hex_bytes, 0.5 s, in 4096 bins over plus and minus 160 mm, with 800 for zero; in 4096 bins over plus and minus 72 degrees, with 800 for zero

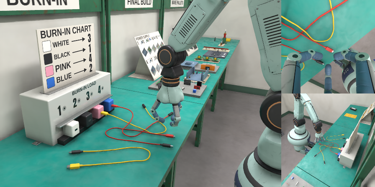R 116 414 788, 3 100 -1, 98 -3 -19, 31, tips 0 -24 133, 20 12 133, -20 12 133. Base. Camera 1254, 1 36 93, 100 -3 0

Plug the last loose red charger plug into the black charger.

7FF8108967FF80482FC6E800800800800800800800800800800800800
